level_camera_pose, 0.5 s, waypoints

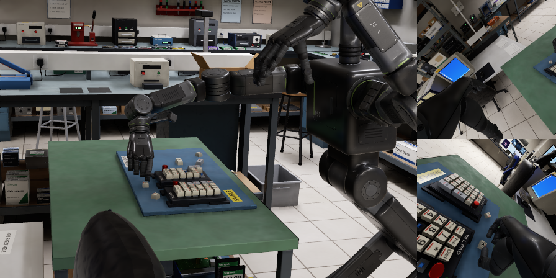R -163 556 1636, 1 100 1, 19 1 -98, 12, tips 17 28 107, 18 66 108, 7 43 74, -10 40 66, -21 39 59. L 167 178 1221, 0 100 0, 96 0 27, 96, tips 15 12 123, 21 -106 124, 4 -106 125, -13 -107 122, -28 -104 102. Base. Camera 589, 1 25 97, 100 -4 0
R459639659501600501519501402012t500500500i500500500m500500500r500500500l500500500 L542545555500600500596500527096t500500500i500500500m500500500r500500500l500500500 B500500500

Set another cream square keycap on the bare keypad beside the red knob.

R458644659500600500519500402012 L542544556500600500596500527096
